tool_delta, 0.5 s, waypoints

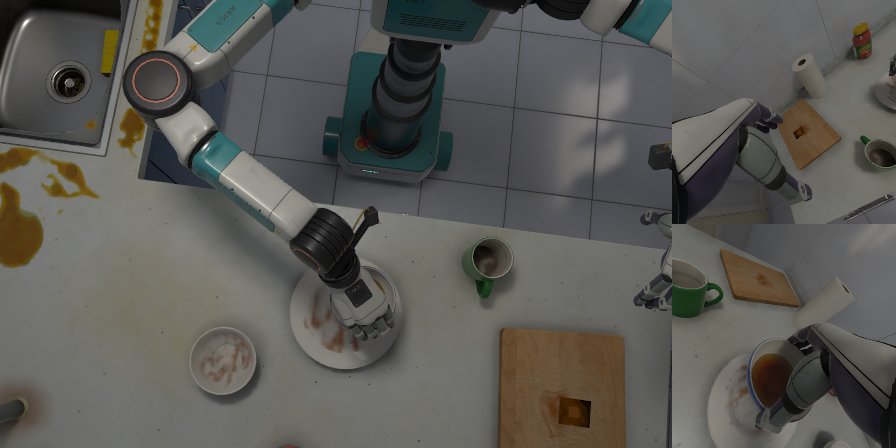R 60 1003 34, 0 100 1, 59 1 -81, 93, tips 15 -13 120, 22 109 116, 5 109 122, -12 107 118, -29 99 100. L 431 777 77, 0 100 0, 13 0 99, 93, tips 15 10 122, 21 -103 119, 4 -105 123, -13 -106 119, -28 -102 98. Camera 1157, 1 99 16, 100 -1 0

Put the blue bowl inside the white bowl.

R584581491499500463499t498515502i499484505m499488502r500496502 L500500500
